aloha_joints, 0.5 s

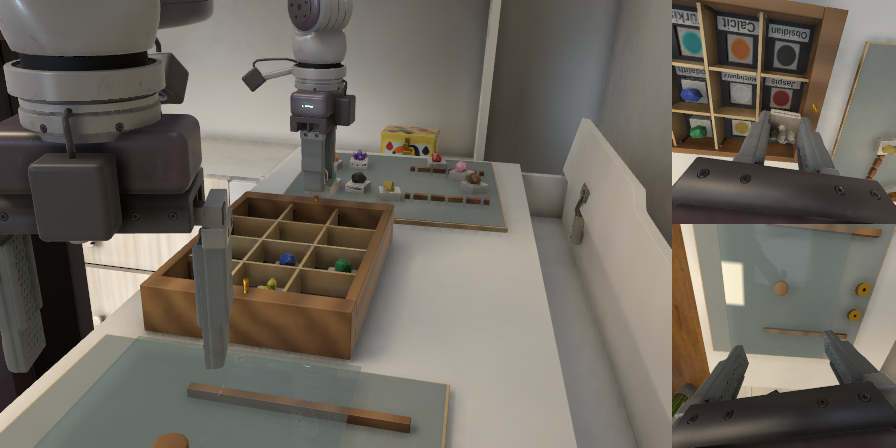R joints 46 46 18 95 0 21 28, 341 -480 172, 0 0 -100, 96 27 0, 94. L joints -28 22 71 77 -3 10 28, 325 47 107, 0 1 -100, 6 100 1, 35. Torso joints 822. Base. Camera 519 -747 361, -19 91 -37, 98 22 2
[-0.496, 0.381, 1.235, 1.344, -0.053, 0.182, 0.487, 0.37, 0.804, 0.799, 0.311, 1.659, 0.006, 0.368, 0.487, 1.00, 0.822, 0.000, 0.000, 0.000]

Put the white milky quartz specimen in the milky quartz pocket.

[-0.695, 0.514, 1.193, 1.190, 0.012, 0.241, 0.676, 0.26, 0.803, 0.805, 0.295, 1.671, 0.006, 0.365, 0.488, 1.00, 0.822, 0.000, 0.000, 0.000]
